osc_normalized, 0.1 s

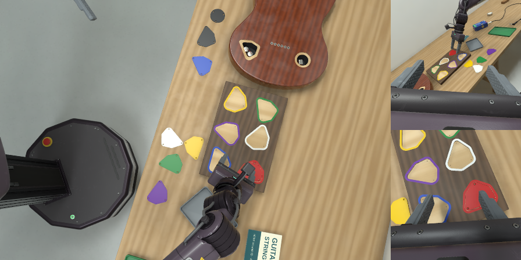R 633 -249 68, 46 34 -82, 60 -80 0, 79. L 478 198 328, 22 -93 -29, -91 -9 -39, 110. Camera 504 -238 993, 6 14 -99, 93 -37 0

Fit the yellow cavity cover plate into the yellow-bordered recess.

[-0.031, 0.038, 0.008, 0.010, -0.009, -0.111, -0.45, 0.000, 0.000, 0.000, 0.000, 0.000, 0.000, -1.00]
